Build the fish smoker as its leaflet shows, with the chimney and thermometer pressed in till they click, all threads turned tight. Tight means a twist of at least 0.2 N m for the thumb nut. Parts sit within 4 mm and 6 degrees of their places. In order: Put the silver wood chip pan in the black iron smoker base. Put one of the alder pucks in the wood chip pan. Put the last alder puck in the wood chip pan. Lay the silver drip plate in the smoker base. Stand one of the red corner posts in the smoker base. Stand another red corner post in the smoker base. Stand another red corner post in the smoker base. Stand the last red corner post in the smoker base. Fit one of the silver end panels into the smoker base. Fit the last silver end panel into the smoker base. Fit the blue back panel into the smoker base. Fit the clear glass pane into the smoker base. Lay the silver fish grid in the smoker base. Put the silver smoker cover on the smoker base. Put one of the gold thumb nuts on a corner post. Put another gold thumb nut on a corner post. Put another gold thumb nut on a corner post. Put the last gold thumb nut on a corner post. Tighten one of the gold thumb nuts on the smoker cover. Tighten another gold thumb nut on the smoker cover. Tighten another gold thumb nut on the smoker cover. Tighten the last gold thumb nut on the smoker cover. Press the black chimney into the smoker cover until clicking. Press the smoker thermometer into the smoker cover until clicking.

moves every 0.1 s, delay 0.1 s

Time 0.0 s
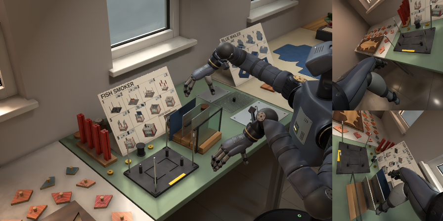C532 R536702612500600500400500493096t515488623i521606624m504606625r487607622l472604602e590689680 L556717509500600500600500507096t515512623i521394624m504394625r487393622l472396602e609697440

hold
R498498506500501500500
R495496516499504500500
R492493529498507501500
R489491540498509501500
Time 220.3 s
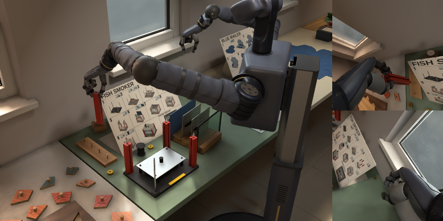C532 R528682689500600500402500518022t515528625i524565625m506566626r490540566l478539560e629654698 L429685585498598483598499481019t515471624i524438626m506437625r490457556l478458551e484627515

L547481460499483499500e513478467
L546484458499486499500e513483464
L545488455499488499500e514487463
L544492453499487499500e516490461
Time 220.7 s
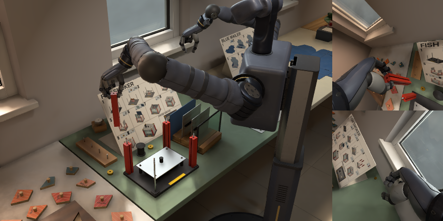C532 R528682689500600500402500518022t515528625i524565625m506566626r490540566l478539560e629654698 L449678567502598483600499506019t515471624i524438626m506437625r490457556l478458551e490617500

L542495452499485499500e516494464
L541497451499482499500e516497466
L540499450499478499500e516500467
L537501451499476499500e515502469
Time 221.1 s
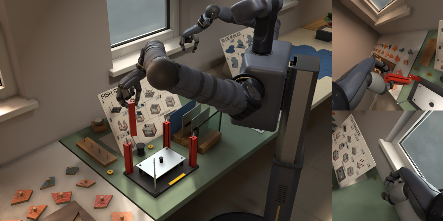C532 R528682689500600500402500518022t515528625i524565625m506566626r490540566l478539560e629654698 L468676546505599484596500530019t515471624i524438626m506437625r490457556l478458551e497614484

L534502453499476499500e514504472
L529503459499478499500e513506475
L524504467499482500500e510507480
L517505475499486499500e507507486
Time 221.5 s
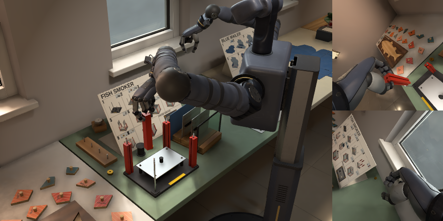C532 R528682689500600500402500518022t515528625i524565625m506566626r490540566l478539560e629654698 L482678527510599487580500560019t515471624i524438626m506437625r490457556l478458551e504616471

L511506484499490499500
L507505491499494499500
hold
hold
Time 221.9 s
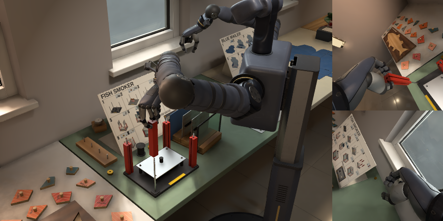C532 R528682689500600500402500518022t515528625i524565625m506566626r490540566l478539560e629654698 L486680520512598487572500569019t515471624i524438626m506437625r490457556l478458551e506619466

hold
hold
hold
hold
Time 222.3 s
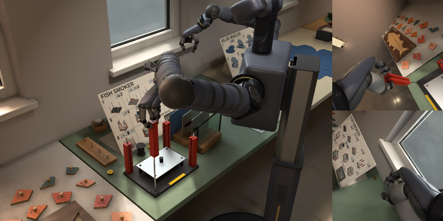C532 R528682689500600500402500518022t515528625i524565625m506566626r490540566l478539560e629654698 L486680521512598487572500569019t515471624i524438626m506437625r490457556l478458551e506619466

hold
L500500500
L499503500
L499504501
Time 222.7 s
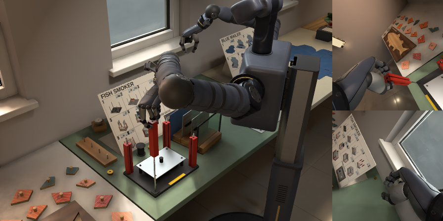C532 R528682689500600500402500518022t515528625i524565625m506566626r490540566l478539560e629654698 L486680521512598487572500569019t515471624i524438626m506437625r490457556l478458551e506619466

L499504501
L499504500
L500504500
L501504500
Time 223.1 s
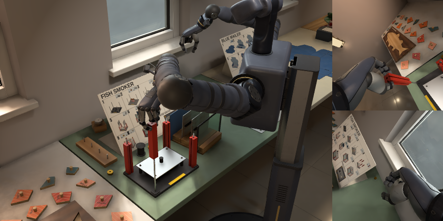C532 R528682689500600500402500518022t515528625i524565625m506566626r490540566l478539560e629654698 L486683521512598487572500569019t515471624i524438626m506437625r490457556l478458551e505620466

L500504500
L500504500t503482495
L500503500
L500502500
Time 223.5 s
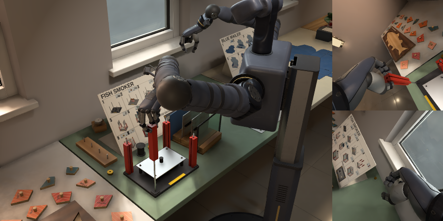C532 R528682689500600500402500518022t515528625i524565625m506566626r490540566l478539560e629654698 L486685521512598487572500569019t515471624i524438626m506437625r490457556l478458551e504620467

hold
L501500500
hold
hold
L500500500501499500500
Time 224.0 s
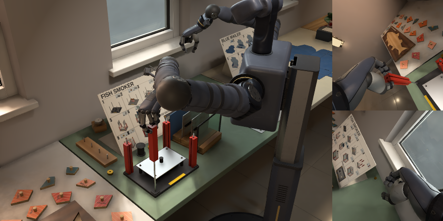C532 R528682689500600500402500518022t515528625i524565625m506566626r490540566l478539560e629654698 L486685521512598487572500569019t516471624i524438626m506437625r490457556l478458551e504621467

L501500499501499501500
L502500499501499501500
L502501499501499501500
L501502499500499501500
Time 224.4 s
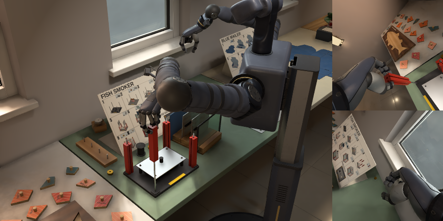C532 R528682689500600500402500518022t515528625i524565625m506566626r490540566l478539560e629654698 L486686521512599489571500570019t516471624i524438626m506437625r490457556l478458551e504621466

L501503499
L500504500
L500504500
L500504500
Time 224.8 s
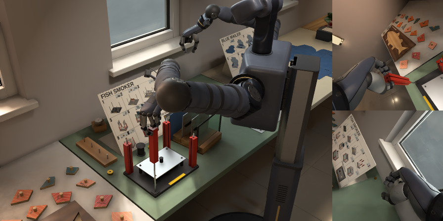C532 R528682689500600500402500518022t515528625i524565625m506566626r490540566l478539560e629654698 L486687520511599488571500571019t516471624i524438626m506437625r490457556l478458551e504622466

L501504500
L501503500
L500501500
hold
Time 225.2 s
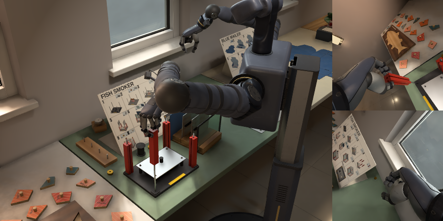C532 R528682689500600500402500518022t515528625i524565625m506566626r490540566l478539560e629654698 L486689520511599488571500571019t516471624i524438626m506437625r490457556l478458551e503623466

hold
L500508500
L500517500501500500500
L500525500e494507504
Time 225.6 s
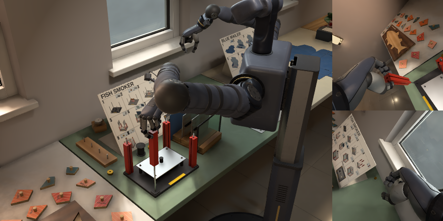C532 R528682689500600500402500518022t515528625i524565625m506566626r490540566l478539560e629654698 L486692520511599489571500571019t516471624i524438626m506437625r490457556l478458551e503623466

L500530500e491509506
L500536500501500500500e489513507
L501540500e487516508
L501541500501500500500e487517509
